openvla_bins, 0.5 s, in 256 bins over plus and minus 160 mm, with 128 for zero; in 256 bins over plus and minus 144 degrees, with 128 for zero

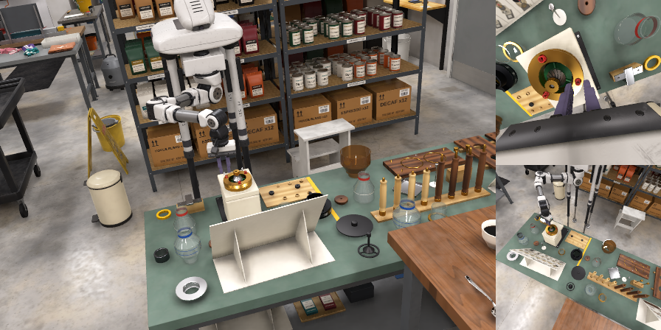R -93 19 1796, 11 86 49, -99 11 3, 20. Base. Camera 1117, -12 -87 -48

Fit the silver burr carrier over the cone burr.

103 169 93 131 147 138 98 128 128 128
